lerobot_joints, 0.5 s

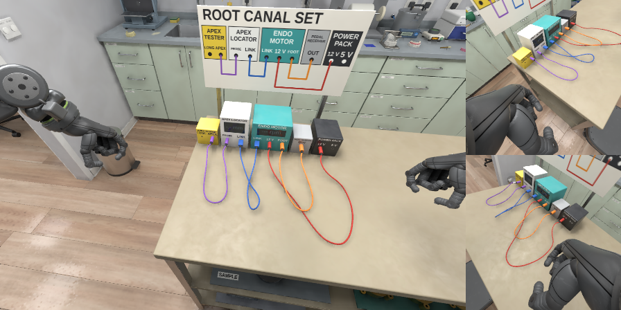R joints 98 84 -90 111 108 -79 14, 404 -330 192, -46 18 -87, 86 35 -38, 17, tips 14 18 90, 14 61 92, 6 36 62, -8 34 55, -18 33 50. L joints 113 84 -106 111 109 -77 13, 405 330 191, -45 -18 -87, -86 35 37, 18, tips 14 -18 91, 14 -61 91, 5 -36 62, -8 -33 55, -18 -33 50. Torso joints 754. Base. Head 8 46. Camera 133 11 545, 69 10 -72, 14 -99 0
{"right_j1.pos": 97.7, "right_j2.pos": 84.0, "right_j3.pos": -89.9, "right_j4.pos": 110.7, "right_j5.pos": 108.1, "right_j6.pos": -79.3, "right_j7.pos": 14.3, "right_grip.pos": 22, "right_thumb_x.pos": 14.0, "right_thumb_y.pos": 18.4, "right_thumb_z.pos": 90.1, "right_index_x.pos": 13.8, "right_index_y.pos": 60.6, "right_index_z.pos": 91.7, "right_middle_x.pos": 5.7, "right_middle_y.pos": 36.2, "right_middle_z.pos": 62.2, "right_ring_x.pos": -8.2, "right_ring_y.pos": 33.9, "right_ring_z.pos": 55.2, "right_little_x.pos": -17.9, "right_little_y.pos": 33.1, "right_little_z.pos": 50.1, "left_j1.pos": 112.8, "left_j2.pos": 83.9, "left_j3.pos": -106.3, "left_j4.pos": 110.7, "left_j5.pos": 109.2, "left_j6.pos": -77.2, "left_j7.pos": 13.3, "left_grip.pos": 22, "left_thumb_x.pos": 14.0, "left_thumb_y.pos": -18.3, "left_thumb_z.pos": 90.6, "left_index_x.pos": 13.8, "left_index_y.pos": -60.9, "left_index_z.pos": 91.4, "left_middle_x.pos": 5.3, "left_middle_y.pos": -36.4, "left_middle_z.pos": 62.1, "left_ring_x.pos": -8.3, "left_ring_y.pos": -33.4, "left_ring_z.pos": 55.2, "left_little_x.pos": -18.0, "left_little_y.pos": -32.6, "left_little_z.pos": 50.0, "t1.pos": 753.7, "forward.pos": 0.0, "left.pos": 0.0, "turn_left.pos": 0.0, "pan.pos": 7.9, "tilt.pos": 45.9}

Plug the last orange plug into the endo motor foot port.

{"done": true}
